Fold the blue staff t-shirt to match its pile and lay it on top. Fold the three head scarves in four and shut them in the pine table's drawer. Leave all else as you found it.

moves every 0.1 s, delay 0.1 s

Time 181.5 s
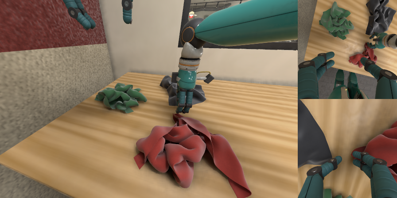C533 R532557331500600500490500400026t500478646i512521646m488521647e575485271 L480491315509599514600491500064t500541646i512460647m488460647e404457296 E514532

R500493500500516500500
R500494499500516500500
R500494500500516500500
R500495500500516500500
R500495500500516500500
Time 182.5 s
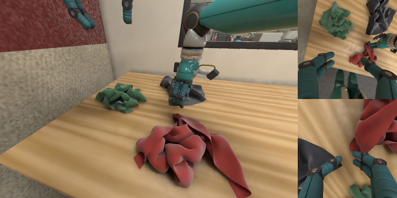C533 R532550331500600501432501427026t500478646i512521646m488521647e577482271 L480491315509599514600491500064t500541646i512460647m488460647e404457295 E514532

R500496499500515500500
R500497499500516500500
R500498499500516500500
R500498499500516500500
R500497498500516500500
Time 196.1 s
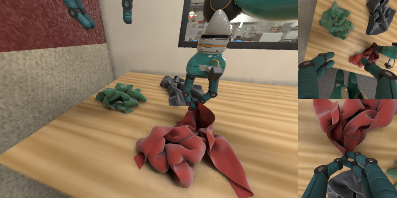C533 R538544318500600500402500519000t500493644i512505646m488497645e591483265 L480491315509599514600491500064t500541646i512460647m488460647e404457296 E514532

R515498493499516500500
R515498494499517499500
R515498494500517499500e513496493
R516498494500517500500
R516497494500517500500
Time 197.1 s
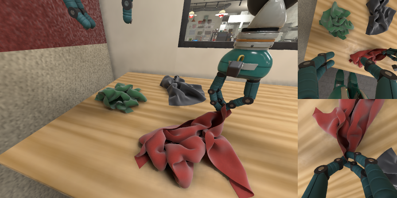C533 R556541311500600500433500574000t500493644i512505646m488496644e605482256 L480491315509599514600491500064t500541646i512460647m488460647e404457296 E514532

R516498493500517500500
R516497493500517500500
R515497494500516500500
R515498495500516500500
R515498494500517499500
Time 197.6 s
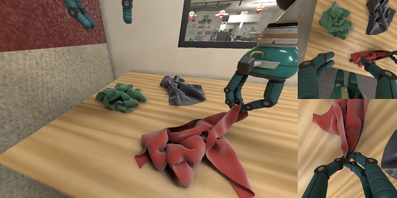C533 R564540307500600500460500592000t500493644i512505646m488496644e611482250 L480491315509599514600491500064t500541646i512460647m488460647e404457296 E514532

R515498493500517499500
R515498494500516500500i500474485
R512498496500513500500
R507499497500508500500
hold
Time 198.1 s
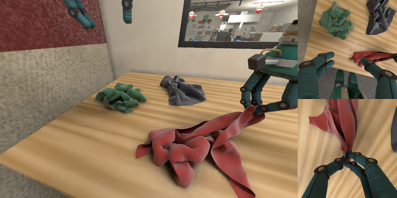C533 R572539304501600500487500599000t500493644i512505646m488496644e616482245 L480491315509599514600491500064t500541646i512460647m488460647e404457296 E514532

R501500500500501500500
hold
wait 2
B499499500
B498496500
B496491500
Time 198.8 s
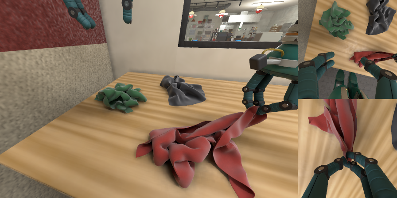C533 R572539304501600500489500599000t500493644i512505646m488496644e617481244 L480491315509599514600491500064t500541646i512460647m488460647e404457296 E514532

B494486500
B493481500
B491476500
B489472500
B488470501
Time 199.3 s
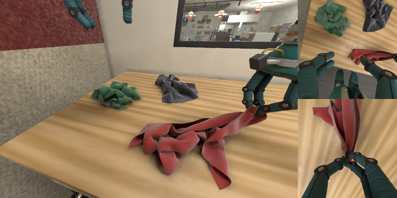C533 R572539304501600500489500599000t500493644i512505646m488496644e616481245 L480491315509599514600491500064t500541646i512460647m488460647e403457296 E514532

B487468501
B486466500
B486464500
B485464500
B485464500
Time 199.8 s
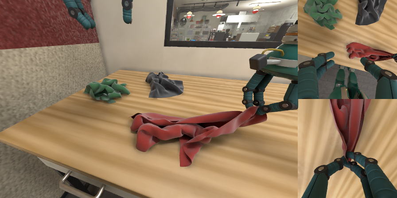C533 R572539304501600500489500599000t500493644i512505646m488496644e615481245 L480491315509599514600491500064t500541646i512460647m488460647e403457297 E514532

B486465501
B487467501
B488470500
B489473500
B490476500
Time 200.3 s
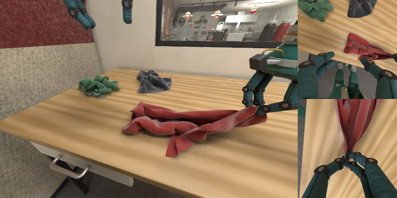C533 R572539304501600500489500599000t500493644i512505646m488496644e615481245 L480491315509599514600491500064t500541646i512460647m488460647e403457297 E514532

B492480500
B494485500
B496490500
B498494500
hold
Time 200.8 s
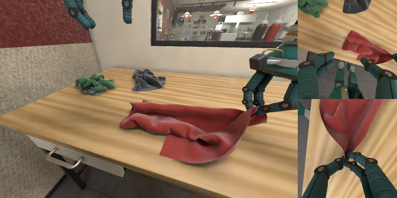C533 R572539304501600500489500599000t500493644i512505646m488496644e616482244 L480491315509599514600491500064t500541646i512460647m488460647e404457296 E514532

hold
hold
hold
hold
hold
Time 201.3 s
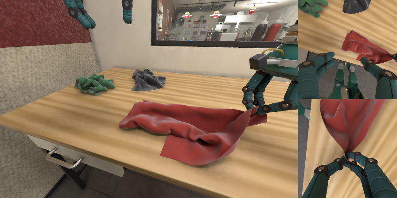C533 R572539304501600500489500599000t500493644i512505646m488496644e617481244 L480491315509599514600491500064t500541646i512460647m488460647e404457296 E514532

hold
hold
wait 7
L504505497t500496500i500504500m500504500
L508510494499499501500t500488500i500512500m500512500
L513518491498497501500t500488500i500512500m500512500
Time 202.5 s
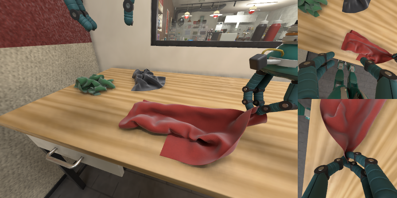C533 R572539304501600500489500599000t500493644i512505646m488496644e617481244 L481492314509599514600491500061t500540646i512462647m488461647e405457296 E514532

L517524488497496501500t500488500i500512500m500512500
L519527486497496501500t500498500i500502500m500501500
L519527486497497502500t500490497i500508498m500508498
L519527487497497502500t500496500i500504500m500504500
L519528487497496501500t500495500i500505500m500505500
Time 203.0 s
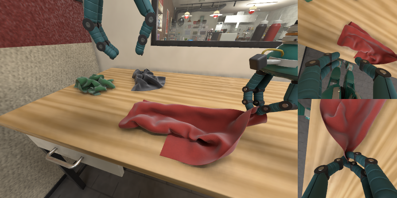C533 R572539304501600500489500599000t500493644i512505646m488496644e617481244 L492507307505600508600495508030t500523644i512477646m488476646e416465301 E514532

L518529487497496501500t500500501i500500501m500501501
L518529488497496501500t500487496i500510497m500510497
L518529489498496501500t500499500i500501500m500502500
L517529489498497501500t500493498i500506498m500506498
L517529489497497501500t500506502i500497501m500497501
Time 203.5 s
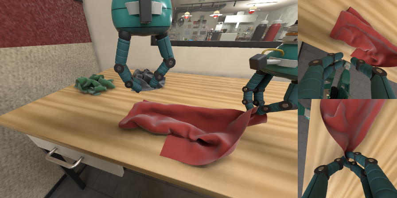C533 R572539304501600500489500599000t500493644i512505646m488496644e617481244 L500522301502600504599497515019t500518644i512482646m488481645e424472302 E514532

L517530489497496501500
L516530490498495501500
L516530490499494501500
L516531490500493500500
L515531490500492500500
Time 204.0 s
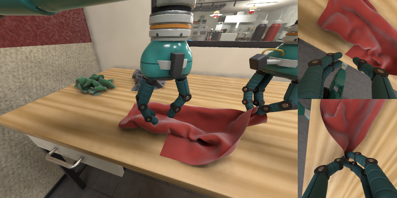C533 R572539304501600500489500599000t500493644i512505646m488496644e617481244 L510539295500600500597500524026t500522645i512480646m488479646e434482302 E514532

L514531491500492500500
L514530492500492499500
L511523494500494499500
L507515496500496500500
L503507498
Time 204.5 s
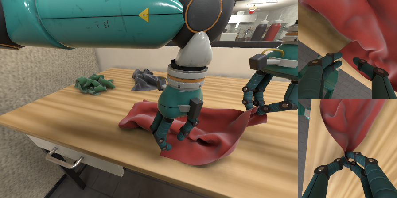C533 R572539304501600500489500599000t500493644i512505646m488496644e617481244 L517554291500600500593500537026t500522645i512480646m488479646e442492300 E514532

hold
L500500500
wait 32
L500502501
L500504501
L501507501
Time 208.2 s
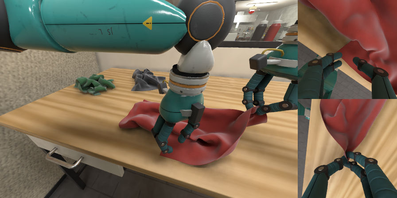C533 R572539304501600500489500599000t500493644i512505646m488496644e617481244 L517555291500600500593500538026t500522645i512480646m488479646e443494299 E514532

L502508501
L501508501501500500500
L501508501
L501507501
L501505500
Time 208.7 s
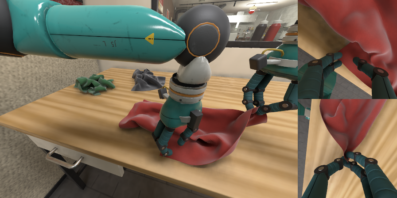C533 R572539304501600500489500599000t500493644i512505646m488496644e617481244 L518559291500600500593500538026t500522645i512480646m488479646e444496299 E514532

L501503500
hold
L500500500
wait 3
L500501500
L500502500
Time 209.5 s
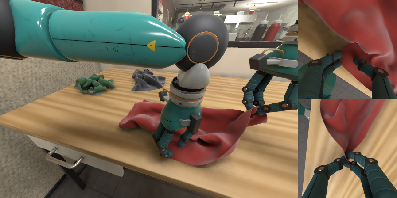C533 R572539304501600500489500599000t500493644i512505646m488496644e617481244 L518561291500600501593500538026t500522645i512480646m488479646e444496298 E514532

L500503500
L500503500
L500504500
Lm500500501
hold
Li500499501
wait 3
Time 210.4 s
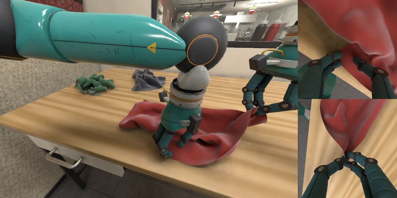C533 R572539304501600500489500599000t500493644i512505646m488496644e617482244 L518561291500600500593500538026t500522645i512479646m488479646e444497298 E514532

L500503500t500496500i500504500m500504500
L501503500
L502502501t500495500i500504500m500504500
Lt500496500i500504500m500504500
L501502501t500496500i500504500m500504500
L501502501t500496500
L502502501t500496500i500504500m500504500
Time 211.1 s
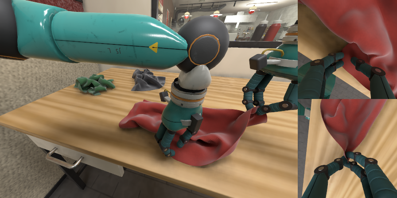C533 R572539304501600500489500599000t500493644i512505646m488496644e617482244 L519561292500600501593500538015t500516645i512484646m488485646e445497298 E514532

Lt500496501i500504501m500504501
L501503501t500496501
L501503501t500496500i500504500m500504500
L501503501t500494500i500505500m500505500
L501503501t500495500i500505500m500505500
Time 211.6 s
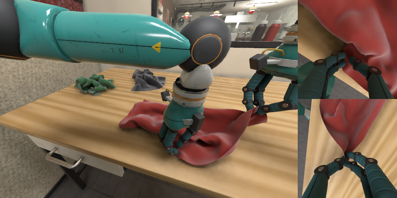C533 R572539304501600500489500599000t500493644i512505646m488496644e617482244 L520561292500600501593500538004t500510646i512489647m488489647e446497298 E514532

L501502501t500495500i500505500m500505500
L502502501t500495500i500505500m500505500
Lt500495500i500505500m500505500
Li500505500m500505500
Lt500493497i500506498m500506498
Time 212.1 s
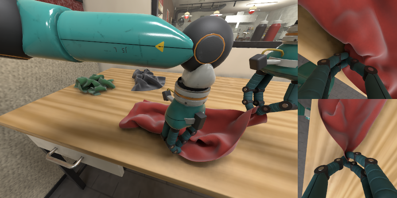C533 R572539304501600500489500599000t500493644i512505646m488496644e617482244 L521561293500600501593500538000t500504646i512495647m488495647e446496298 E514532

Lt500480488i500516492m500516492
Lt500470478i500524485m500524485
Lt500469477i500526484m500525484
Li500524485
Lt500475481m500520487
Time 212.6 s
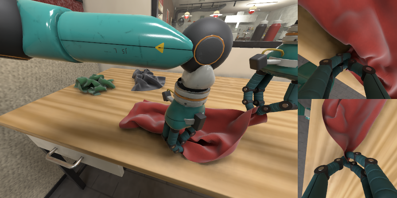C533 R572539304501600500489500599000t500493644i512505646m488496644e617481244 L521562293500600501593500538000t500495642i512502644m488503644e446497298 E514532

L500499500t500482486i500515491m500515491
R500498500 L499494499
R500496500 L498486500500498500500
R500491500501501500500 L496476501500494499500t500484487i500515490
R499487499502502500500 L494470502501492499500t500485488i500515490m500515490
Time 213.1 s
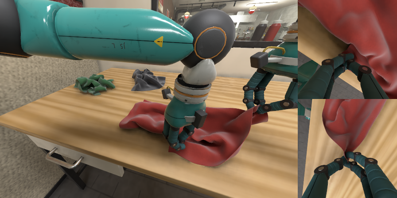C533 R572538304501600500489500599000t500493644i512505646m488496644e617481244 L520558292500600501592500539000t500488638i512507642m488507642e446495299 E514532

R498484498503503500500 L490468504502490498500t500517508i500489505m500489505
R497483497504504500500 L486468507503488498500t500517507
R497481497505504499500 L484470509504487498500
R496480497505504499500 L482472510504488498500i500491503m500491503
R496479497504504499500 L481473510504488498500t500514506
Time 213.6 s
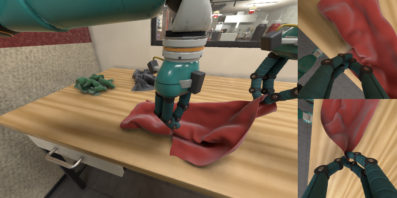C533 R571529303501600507495493600000t500493644i512505646m488496644e619477242 L514541296503600506582494557000t500492639i512505644m488505643e438487302 E514532

R495479496504504499500 L481473511503488498500
R495478496504503500500 L481473511503488498500m500490504
R495477497504503500500 L481473511504488498500t500514506i500490504
R496476497504504499500 L482472511504488498500
R496476497504504499500 L484471510504489498500t500514506
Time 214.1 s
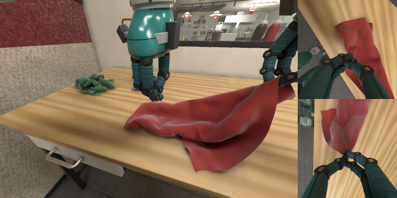C533 R568515302503599516502484599000t500493644i512505646m488496644e620471242 L503525302506599516565484575000t500492639i512505643m488505643e425477302 E514532

R496475498505503499500 L486469509504490498500t500514506i500489505m500489505
R496474498506503499500 L488469508505492498500e487474499
R497473498507503499500 L489468507506494497500t500514506e485468497
R497473498508502499500 L489467507506495496500e485473496
R496473498508502499500 L489467507507496496500t500514505i500488505m500488505
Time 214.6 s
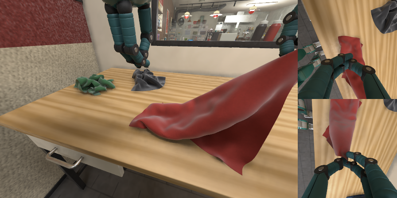C533 R566502301506596526507474596000t500493644i512505646m488496644e620465241 L496509307507596525552475582000t500493638i512505643m488505643e418466301 E514532

R496473499507502500500 L490468507507496496500
R497470499507502500500 L490467507507496496500t500515506m500488506
R497470498507502499500 L490467507506496497500t500514506
R497470498508502499500e499478497 L491467506506496496500t500514506i500487506m500487506
R497471499508503499500e500472493 L492467506507496496500t500514505e488476491
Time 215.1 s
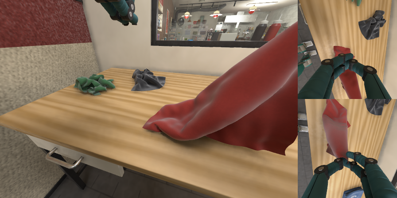C533 R564486300508592539510460591000t500493644i512505646m488496644e620458241 L490490311512592538543460581000t500494638i512506643m488506643e411456299 E514532

R497470499507502499500e498476495 L491467506507496497500e488471489
R496468499507502499500 L492465506507496496500t500514505e490476489
R497470499507502499500e497482497 L493468506506496496500t500514505
R497468500508502499500e497476493 L493466507506496496500t500514505
R497468499508502500500e497478493 L494467506506496496500t500514505
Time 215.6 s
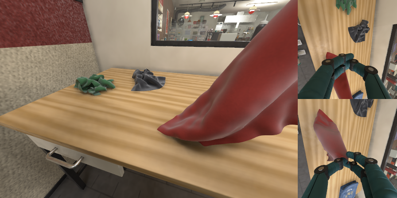C533 R563468300512585552513447584000t500493644i512505646m488496644e619445238 L486472314516585551533447578000t500496637i512507643m488507643e406444294 E514532

R497467499508502500500 L495466505507496496500
R498466499507502499500e494482497 L495466505507495497500e497482492
R497466500507502499500e494477493 L496466505507496497500t500513505i500486507e496477488
R497466500507502499500e493479494 L497466504507496496500t500513504e497480489
R498468500507502499500e494485498 L497468504506496496500t500514504
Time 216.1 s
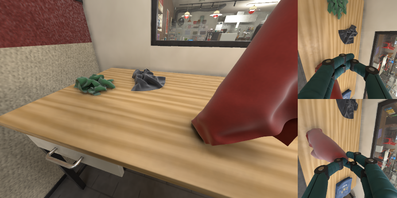C533 R561450299515576563516436575000t500493644i512505646m488495644e616434235 L483453318517577562523436573000t500496637i512508642m488508642e404435289 E514532

R498475501506502500500e495489499 L498476503505497497500t500513504m500486507
R499485501504501500500 L499485503t500512504i500485506m500486507
R499491500 L500491501502499499500t500511503i500485506
Lt500512504i500484507m500484507
L500501500500500500500t500510504i500485507m500486507
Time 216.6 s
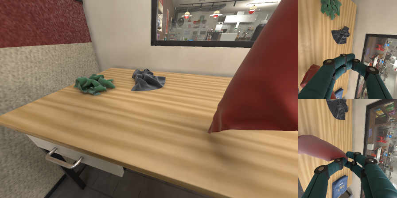C533 R560438300516570569517429568000t500493644i512505646m488495644e614428234 L482441319517571568517429569000t500498636i512510642m488510642e404430287 E514532

R500500500 Lm500486506
Lt500532510i500484507m500484507
Lt500572506i500486506m500486506
hold
Li500486506
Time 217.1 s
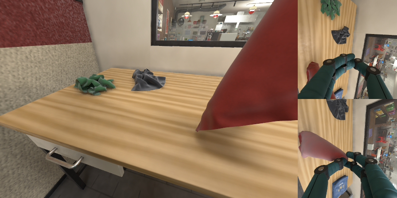C533 R560438300516571569517429568000t500493644i512505646m488495644e614428234 L482441319517571568517429569000t500511641i512509642m488509642e404430287 E514532

L500500500t500503499i500505496m500506496
Lt500472501i500518488m500518488 E496492
Lt500463500i500522485m500522485 E486468
Lt500471498i500515490m500515490 E472435
Lt500479495i500506497m500506497 E460408
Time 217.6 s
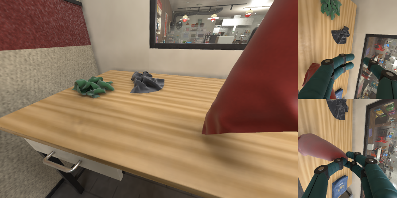C530 R559439300515570569516429569000t500493644i512505646m488495644e614429236 L480442319516571569515429569013t500542646i512512638m488512638e403431285 E513530

Lt500482493i500500501m500500501 E455398
Lt500486494 E460409
Li500500501 E473438
Li500501500m500501500
hold
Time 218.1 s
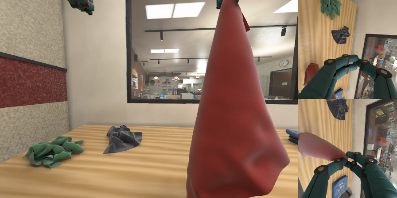C503 R543449310501571571501429570000t500493644i512505646m488495644e610439259 L463452312501571571501429571000t500522641i512516635m488516636e394442263 E501503

Lt500491497
hold
hold
Li500502499m500502499
hold
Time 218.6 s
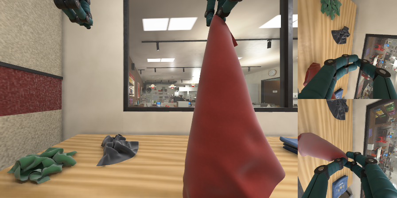C501 R541450311499571571500429571000t500493644i512505646m488495644e609440261 L461453311500571571499429571000t500522642i512516636m488516636e393443261 E500500

Lt500531503i500480511m500479511
Lt500525503
Lt500513502m500482509
Lt500509500
Lt500504500
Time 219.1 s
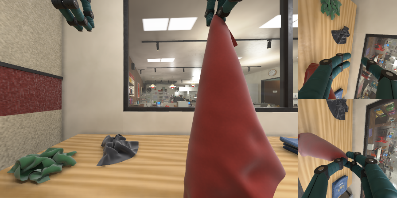C501 R541450311499571571500429571000t500493644i512505646m488495644e609440261 L461453311500571571499429571028t500543645i512499646m488498646e393443261 E500500

Lt500499500
hold
Lt500495500
Lt500495500
Lt500495500
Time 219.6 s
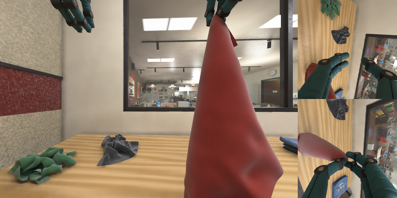C501 R541450311499571571500429571000t500493644i512505646m488495644e609440261 L461453311500571571499429571029t500542645i512496647m488496647e393443261 E500500

Lt500495500
Lt500495500
Lt500495500
Lt500495500
Lt500495500
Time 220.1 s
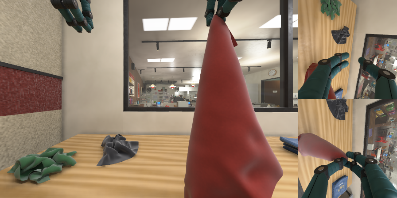C501 R541450311499571571500429571000t500493644i512505646m488495644e609440261 L461453311500571571499429571022t500535645i512496647m488496647e393443261 E500500

Lt500495500
Lt500495500
Lt500495500
Lt500495500
Lt500495500
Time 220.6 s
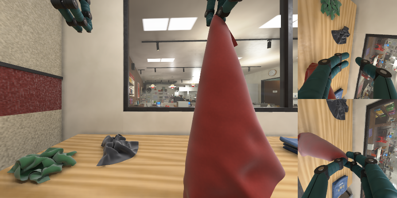C501 R541450311499571571500429571000t500493644i512505646m488495644e609440261 L461453311500571571499429571014t500527645i512496647m488496647e393443261 E500500

Lt500495500
Lt500495500
Lt500495500 E498502
Lt500495500 E483514
Lt500495500 E456535
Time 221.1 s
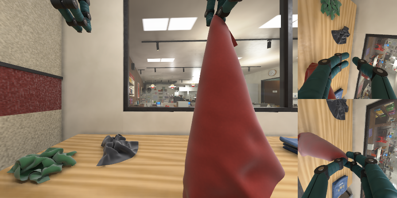C501 R541450312499571571499429571000t500493644i512505646m488495644e609440262 L460453311500571571499429571006t500520645i512496647m488496647e393442261 E500500

Lt500495500 E428558
Lt500495500 E413569
Lt500495500 E421563
Lt500495500 E448542
Lt500495500
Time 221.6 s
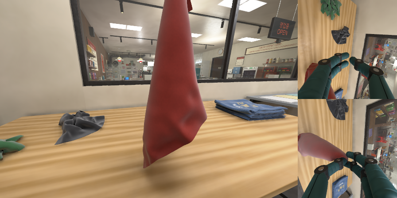C516 R511444319475571566476429566000t500493644i512505646m488495644e592434295 L435447292476571566475429566000t500513645i512496647m488496647e388437222 E480516

Lt500495500
Lt500499500m500501500
Lt500497499i500502499m500503499
hold
Lm500502499
R500500500500500499500t500527482i500476486m500483488 Lm500501499
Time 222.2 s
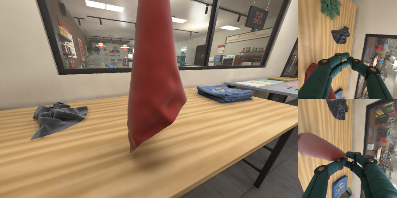C521 R503442320469571564470429564000t500493644i512505646m488495644e586433303 L430445286470571564470429564000t500507645i512497646m488497646e389435212 E475520

R499499501501498498500t500524486i500479489m500485491 L500503500500501499500t500505500i500494500m500494500
R498499501502496496500t500521488i500481490m500487492 L500506500499501497500t500518501i500480501m500480501
R497499502503492493500t500519489i500482491m500489493 L499510501499502494500t500524501i500472501m500472501
R496498502505489490500t500518490i500484492m500490494 L498514501499503492500t500521500i500476500m500476500
R495498502505488489500t500517491m500491495 L499516501498503492500
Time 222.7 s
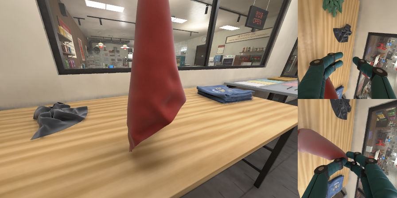C521 R502442321470571564458430558000t500493644i512505647m488496644e585432303 L430449286477573564467432565032t500526646i512477647m488477647e388437211 E475520

R495497502505488489500i500485493 L500516501498503492500
R496498503505487489500t500516492m500491495 L499516502498503491500
R496498503505487489500 L499516501499503491500t500501500
R496498503506488489500t500515492i500486493m500492495 L500515501499503492500
R496497503506488489500 L500516501498503492500
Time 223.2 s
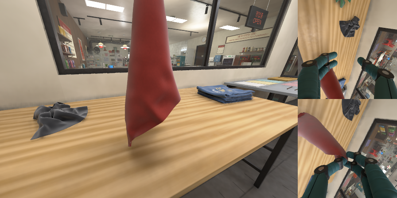C521 R499441322470571564432437538000t500493644i512505647m488496644e583432304 L430458287492578562460440570049t500534646i512467647m488467647e384444206 E475520

R496498502505488489500 L500516502498503491500
R495499502505488489500 L500516502498503491500
R495498503505488489500m500491496 L500516502498503492500
R496498503505488488500 L500516502499503492500
R496499503505488489500 L500516502499503492500e496509490
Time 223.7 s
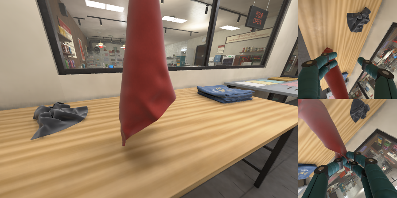C521 R497440324470571564412453511000t500493644i512505647m488497644e579431304 L431468288510580559455451574049t500534646i512467647m488467647e380452201 E475520

R496499503505488489500 L500516502498503492500
R496498503505487489500 L501515502498502491500
R496499503505487489500 L501516502498502491500
R496499503505488489500m500491495 L500516502499503492500
R496499503505488489500 L500516502499503492500
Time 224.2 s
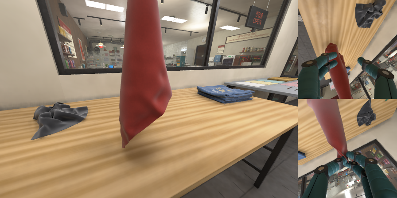C521 R495439325470571564405471488000t500493644i512505647m488497645e578431304 L431476289525579556452460578049t500534646i512467647m488467647e379457198 E475520

R496499503505488489500 L501516502498503491500
R496499503506488489500 L501516503498503491500
R495499503506488489500 L501516503500503491500
R495498503505488489500 L502516502501503491500
R496498503505487489500 L502516502501503490500
